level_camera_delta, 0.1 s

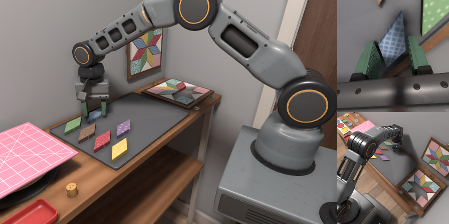R -211 380 689, 2 100 0, -98 1 -20, 45. Camera 409, 4 47 88, 100 -7 0

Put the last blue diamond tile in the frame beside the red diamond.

R501510500500500500500
